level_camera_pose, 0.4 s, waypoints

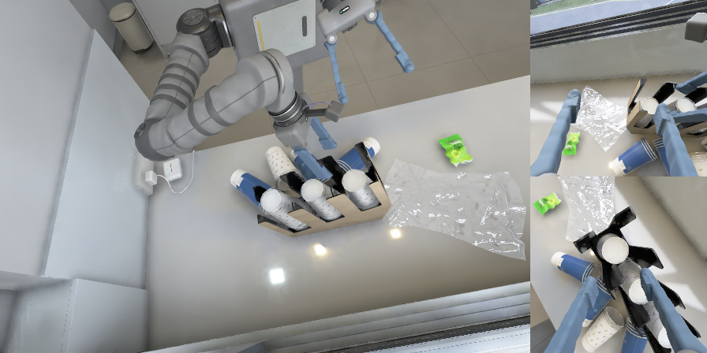R 51 560 324, 42 90 -13, -26 -2 -96, 64. L 147 430 412, 36 60 -72, -92 37 -15, 110. Camera 866, -14 88 45, 99 16 0
R513640331542590487474498404064 L537607353536560428408537485110

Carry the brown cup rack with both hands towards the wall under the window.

R504641335546587480445510417064 L537607353536560428408537485067
